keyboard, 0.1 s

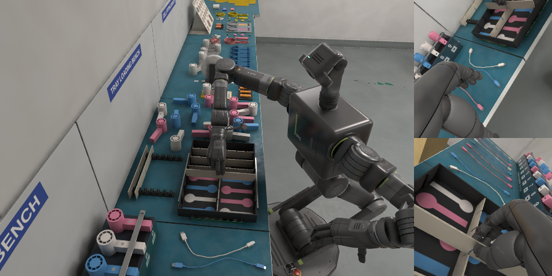R 57 872 835, 1 98 -20, -11 -19 -97, 0, tips 15 40 124, 24 53 125, 6 53 126, -10 43 56, -22 42 51. L 347 706 404, 0 100 0, 82 1 -57, 96, tips 15 12 123, 21 -106 124, 4 -106 125, -13 -107 122, -28 -104 102. Base. Camera 1736, 0 64 77, 100 0 0

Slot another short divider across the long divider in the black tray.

R> a1 f3
